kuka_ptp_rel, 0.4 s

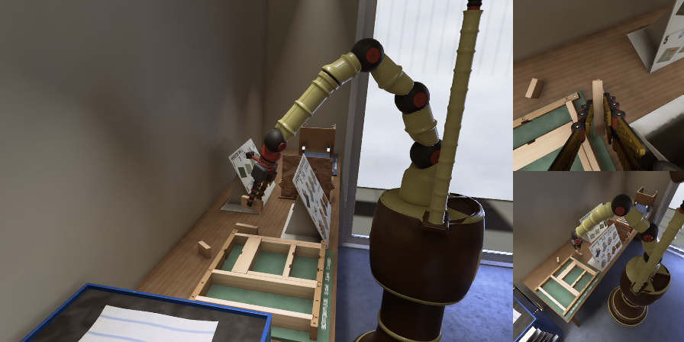R joints -34 25 16 98 -37 31 -108, 614 293 970, 37 -12 -92, -15 -99 7, 18. Torso joints 245. Base. Camera -4 1467 1506, 44 -85 -30, -89 -46 2

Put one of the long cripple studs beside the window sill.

PTP_REL {A1 -8.05, A2 -3.74, A3 2.16, A4 4.20, A5 -1.79, A6 -2.36, A7 4.26}
GRIP(8.9)
